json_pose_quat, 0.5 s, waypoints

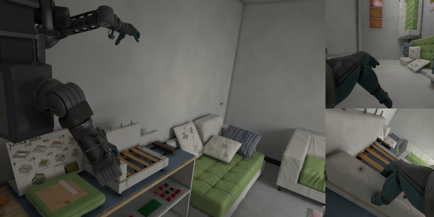R 474 -73 204, 0 4 -100, 98 -19 -1, 52, tips 16 12 125, 20 79 126, 5 79 125, -13 80 122. L 529 -138 911, 67 51 -54, -71 65 -27, 96, tips 15 12 123, 21 -106 124, 4 -106 125, -13 -107 122. Base. Camera -463 -864 864, 87 42 -25, 45 -89 9
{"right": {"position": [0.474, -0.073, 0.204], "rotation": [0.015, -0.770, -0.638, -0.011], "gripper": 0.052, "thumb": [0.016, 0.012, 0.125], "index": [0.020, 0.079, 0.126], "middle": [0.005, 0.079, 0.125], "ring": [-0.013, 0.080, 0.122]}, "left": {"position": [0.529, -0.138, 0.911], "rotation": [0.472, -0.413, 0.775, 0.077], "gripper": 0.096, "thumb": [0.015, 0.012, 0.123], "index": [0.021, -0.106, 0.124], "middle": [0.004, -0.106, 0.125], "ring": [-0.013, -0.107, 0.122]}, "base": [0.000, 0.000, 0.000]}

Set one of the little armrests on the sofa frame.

{"right": {"position": [0.475, -0.073, 0.200], "rotation": [0.015, -0.770, -0.638, -0.013], "gripper": 0.059, "thumb": [0.015, 0.007, 0.124], "index": [0.020, 0.083, 0.126], "middle": [0.005, 0.084, 0.125], "ring": [-0.013, 0.085, 0.122]}, "left": {"position": [0.529, -0.138, 0.912]}}
